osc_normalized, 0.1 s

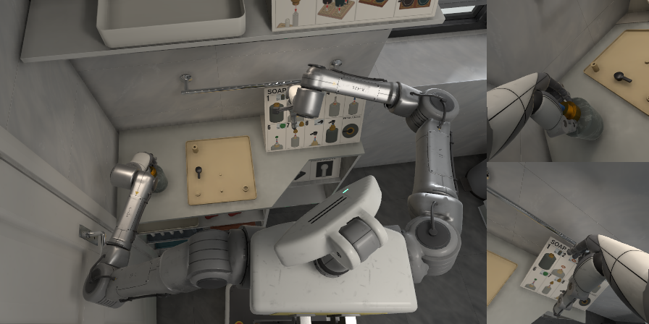R 603 8 362, 0 0 -100, 100 0 0, 104, tips 9 -10 133, 25 112 135, 7 113 135, -11 113 131. L 473 533 128, -2 1 -100, -99 10 2, 34, tips 14 -25 134, 25 -75 135, 6 -75 134, -11 -45 61. Camera -58 169 1388, 41 0 -91, 0 -100 0

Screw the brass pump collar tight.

[0.000, 0.000, 0.000, 0.000, 0.000, 0.000, -1.00, 0.000, 0.000, 0.000, 0.000, 0.000, 0.000, 0.000, 0.000, 0.000, 0.000, 0.000, 0.000, 0.000, 0.005, 0.003, -0.003, -0.001, -0.226, 0.63, 0.000, 0.001, 0.006, 0.000, 0.000, 0.000, 0.000, 0.000, 0.000, 0.000, 0.000, 0.000]
